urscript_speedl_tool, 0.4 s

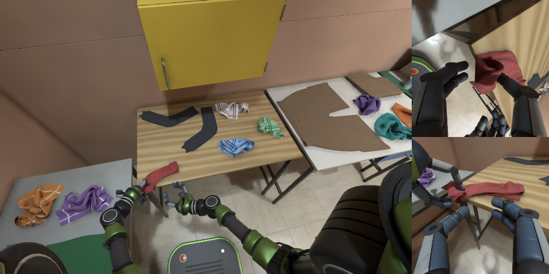R -172 863 292, -70 29 65, 68 0 73, 39, tips 0 -29 146, 12 28 147, -12 28 147. L -303 889 301, 16 85 50, 25 -53 81, 42, tips 0 30 145, 12 -29 146, -12 -29 146. Base. Head -9 54. Camera 1678, 0 81 58, 100 0 0

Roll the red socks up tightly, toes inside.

speedl(in_tool([0.000, 0.000, 0.000, 0.00, 0.00, 0.00]), a=5) # right
rq_move(175) # right
set_thumb([0.000, 0.000, 0.000]) # right
set_index([0.000, 0.000, 0.000]) # right
set_middle([0.000, 0.000, 0.000]) # right
speedl(in_tool([0.000, 0.011, -0.001, -0.01, 0.00, 0.00]), a=5) # left
rq_move(196) # left
set_thumb([0.000, -0.015, -0.002]) # left
set_index([0.000, 0.013, -0.001]) # left
set_middle([0.000, 0.013, -0.001]) # left
set_base([0.000, 0.000, 0.000])
set_head([0.00, 0.00])
